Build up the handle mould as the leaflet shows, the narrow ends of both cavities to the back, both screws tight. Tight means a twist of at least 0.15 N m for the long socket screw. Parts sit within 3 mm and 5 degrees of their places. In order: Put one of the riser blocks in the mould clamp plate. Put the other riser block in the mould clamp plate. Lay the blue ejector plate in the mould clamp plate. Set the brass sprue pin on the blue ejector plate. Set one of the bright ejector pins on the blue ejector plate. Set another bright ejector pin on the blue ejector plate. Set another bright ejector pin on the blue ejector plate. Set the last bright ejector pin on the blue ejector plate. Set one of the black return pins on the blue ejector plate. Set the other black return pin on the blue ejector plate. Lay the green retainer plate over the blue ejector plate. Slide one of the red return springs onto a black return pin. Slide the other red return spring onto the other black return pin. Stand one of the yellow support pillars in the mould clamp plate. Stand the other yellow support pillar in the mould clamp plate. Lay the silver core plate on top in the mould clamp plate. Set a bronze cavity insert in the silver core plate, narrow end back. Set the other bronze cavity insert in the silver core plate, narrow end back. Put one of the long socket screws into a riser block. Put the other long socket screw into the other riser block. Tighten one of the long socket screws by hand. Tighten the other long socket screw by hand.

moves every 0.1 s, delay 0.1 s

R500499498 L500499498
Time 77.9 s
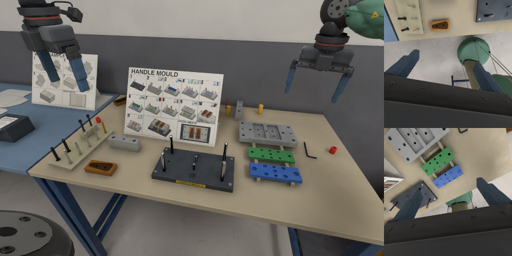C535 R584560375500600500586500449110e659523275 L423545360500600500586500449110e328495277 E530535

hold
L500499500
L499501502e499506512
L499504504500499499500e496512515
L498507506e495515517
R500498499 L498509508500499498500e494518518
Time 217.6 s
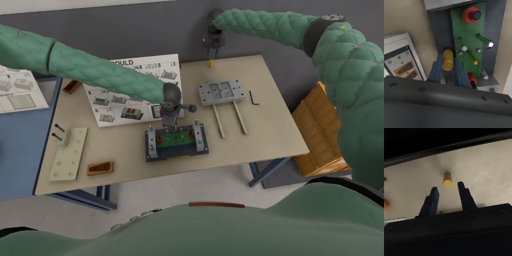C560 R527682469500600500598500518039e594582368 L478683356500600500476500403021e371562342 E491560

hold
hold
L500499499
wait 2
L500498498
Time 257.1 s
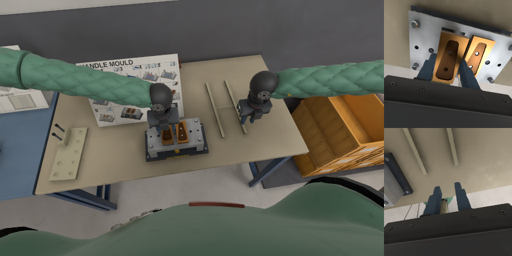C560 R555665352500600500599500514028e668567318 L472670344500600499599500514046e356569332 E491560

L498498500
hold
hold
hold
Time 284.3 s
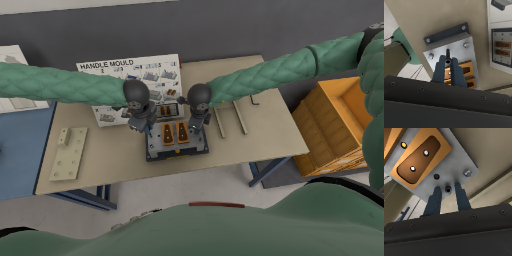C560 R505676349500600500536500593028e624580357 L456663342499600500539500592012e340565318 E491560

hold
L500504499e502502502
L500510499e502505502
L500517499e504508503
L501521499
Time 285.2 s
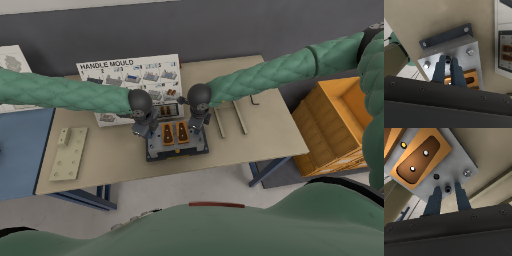C560 R505676349500600500536500593028e624580357 L455675342499600500539500592012e342571318 E491560

L500503499
hold
hold
R500499499500500500472
R500499499
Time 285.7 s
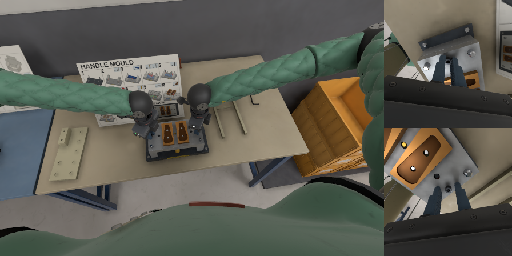C560 R505676349500600500536500593028e624580357 L455676342499600500539500592012e342572319 E491560

hold
hold
hold
hold
R500500498
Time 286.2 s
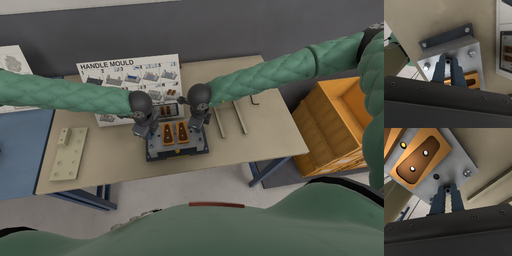C560 R505676349500600500536500593012e624580357 L455676342499600500539500592012e342572318 E491560

R500500498500502500500 L501501499500502499500
R500501498500515500500 L501501499500515499500e504493506
R500501498500531500500 L501501499500531500500
R500501498500544501500 L501501500500545500500e509483513
R500501498500551501500 L501501500500552500500e509479514
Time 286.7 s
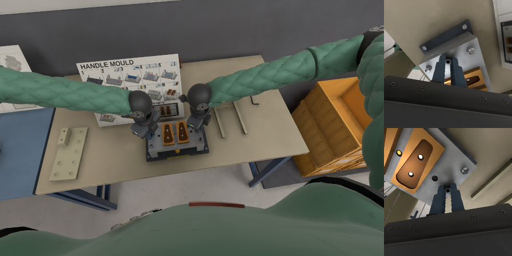C560 R505676350500600500555500583012e625583356 L456676342500600500558500581012e343569320 E491560

R500501498500555501500 L501501500500554500500e512477516
R500501498499555501500 L501501500500555500500
R500500498499556501500e503520489 L501501500500556499500e514477515
R500500498500556500500 L501501500500556499500
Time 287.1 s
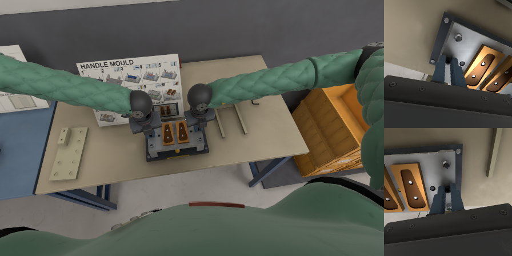C560 R505676350500600500597500522012e628592351 L455676342499600499598501519012e347560326 E491560

R500500498500555500500 L501501500500556500500e518476517
R500500498500556501500 L501500500500557500500
R500500498500557501500e501514492 L502500500500556500500e521475517
R500500498500556501500e501524487 L502500500500555500500e522475517
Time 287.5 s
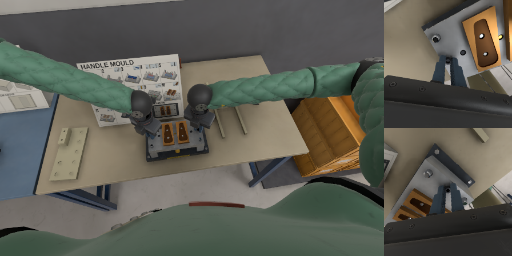C560 R505677350500600501584500445012e629600346 L455676342499600499581500442012e353549331 E491560

R500500499500556501500 L502500499500557499500e525474517
R500500498500555501500 L502500499500556499500
R500500498500557500500 L502500499500556499500e527474516
R500500498500555500500 L502500499500555500500
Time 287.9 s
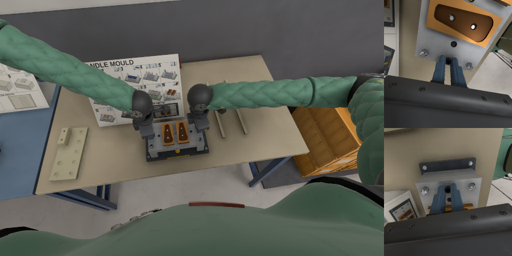C560 R505676349500600501518501402012e630609340 L455676342499600499515499401011e361538337 E491560

R500500499500556501500 L502500499500556500500
R500500499500556501500 L502500499500556499500e534474515
R500500498500555500500 L502500499500556499500e528478512
R500500498500555500500 L501500499500556499500e515490506
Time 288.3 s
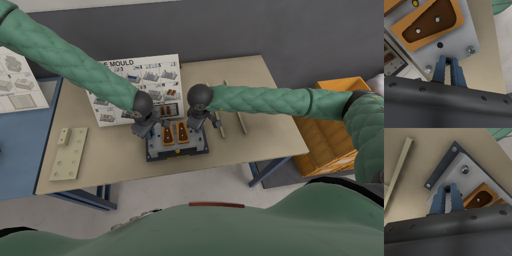C560 R505676349500600500441500419012e630619333 L455676342498600499439499420011e373526343 E491560

R500500498500556500500 L501500499500557499500e507499503
R500500498500555500500 L501500499500556500500e502502502
R500500498500555500500 L501500499500556500500e502503502
R500500498500556500500 L501500499500556500500e500503501
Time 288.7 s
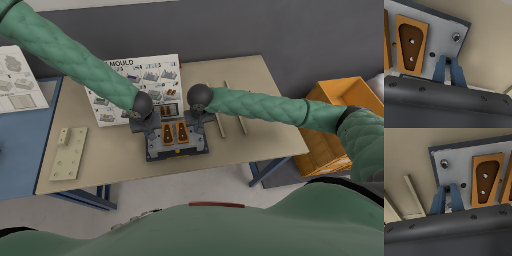C560 R505676349500600500401500485012e628629325 L455676342498600500401498488011e377523344 E491560

R500500498500556500500 L501499499499556500500e501502501
R500500498500554500500e490523482 L501499499499555500500e498504500
R500500498500548500500e496509493 L501499499500549499500e485516494
R500500498499540500500e497505497 L501499499500540499500e473527489
